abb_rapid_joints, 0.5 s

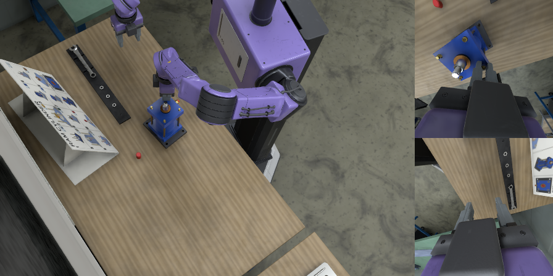R joints 105 66 83 127 -44 -112 4, 401 -220 262, 0 0 -100, 100 6 0, 52. L joints 124 7 57 116 -49 -62 87, 341 -18 172, 0 0 -100, -35 -94 0, 12. Torso joints 826. Base. Camera 667 755 1688, -24 -34 -91, -91 40 9
T_ROB_R: MoveAbsJ [104.9,65.6,83.2,126.7,-44.4,-111.9,3.9], vmax, fine, tool0;
T_ROB_R: g_MoveTo 51.9;
T_ROB_L: MoveAbsJ [124.4,6.9,57.0,116.5,-49.1,-62.3,87.2], vmax, fine, tool0;
T_ROB_L: g_MoveTo 12.1;
Set_torso [826.2];
Set_base [0.0,0.0,0.0];

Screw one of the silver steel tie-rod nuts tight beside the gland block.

T_ROB_L: MoveAbsJ [111.0,14.1,66.7,116.6,-56.9,-77.4,25.0], vmax, fine, tool0;
T_ROB_L: g_MoveTo 0.1;
